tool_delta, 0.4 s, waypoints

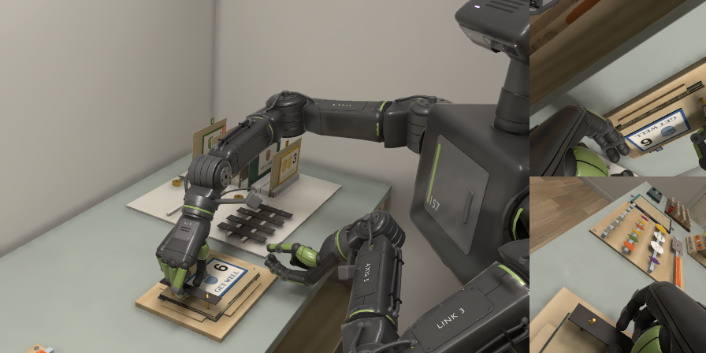R -96 632 829, 5 100 -4, -44 -1 -90, 9, tips 18 30 107, 18 62 108, 6 45 65, -10 42 58, -22 41 52. L 55 590 901, -91 1 41, -5 -99 -10, 15, tips 15 -32 125, 24 -62 125, 7 -61 125, -10 -40 66, -22 -40 59. Base. Camera 1528, 3 42 90, 100 -7 0

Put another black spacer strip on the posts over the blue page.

R500500508499500500491t499502498i501494497m500500500r500499500l501499501 L500500500500500500500t500500500i500499500m500500499r500500500l500500500 B500500500
